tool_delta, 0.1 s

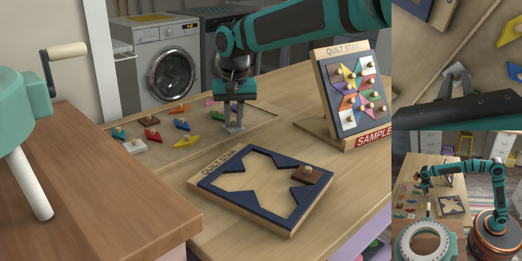R 91 387 788, 0 100 0, -100 0 -3, 21. Base. Camera 418, -1 46 89, 100 3 0

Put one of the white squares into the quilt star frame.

R500500500500500500479 B500500500
